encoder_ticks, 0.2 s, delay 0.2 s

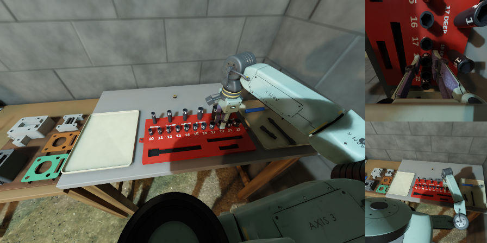R joints 92 102 -76 113 -73 98 -65, 590 -239 46, 0 0 -100, 100 -2 0, 25. Torso joints 580. Base. Camera 235 -13 459, 68 -11 -73, -16 -99 0
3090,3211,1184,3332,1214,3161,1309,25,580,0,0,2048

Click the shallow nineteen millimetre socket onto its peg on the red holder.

3090,3212,1185,3331,1215,3162,1309,37,580,0,0,2048
